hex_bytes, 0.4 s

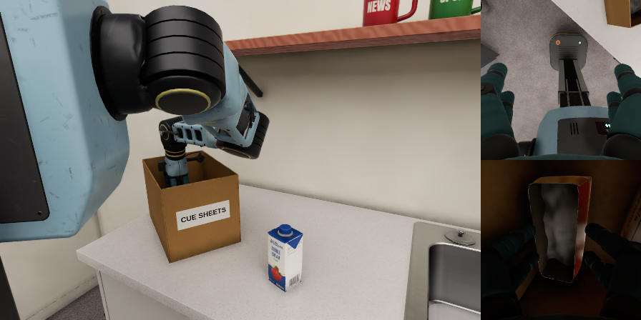R -218 362 873, -12 96 25, 43 27 -86, 52, tips 19 -35 131, 19 34 131, -19 35 131, -19 -35 131. L -413 -30 568, 0 100 0, 100 0 9, 112, tips 19 66 131, 19 -66 131, -19 -66 131, -19 66 131. Camera 454, -1 29 96, 100 4 0

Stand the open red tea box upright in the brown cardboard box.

7FF7BE80D800800800A958008447F48007967EE8007987ED80086B7ED800800800800800800000800800800800800800800800800800800800
